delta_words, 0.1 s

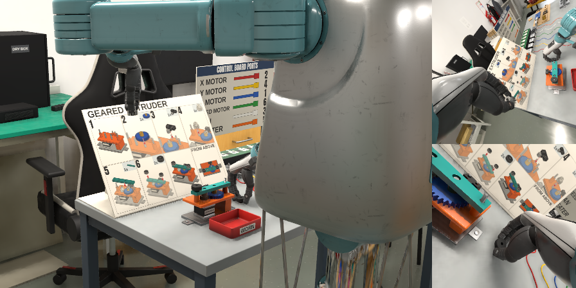R 81 566 1535, 0 100 0, -70 0 71, 21, tips 15 26 125, 21 63 126, 4 62 125. L -191 264 1320, 0 100 0, 1 0 -100, 8, tips 16 -32 125, 22 -56 126, 4 -53 125. Base. Camera 581, 1 26 97, 100 -2 0

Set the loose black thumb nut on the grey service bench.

R right 0 cw 1 open 1t500499500i500501500m500501500 L right 0 close 8t501490497i498509497m500502499 B500500500
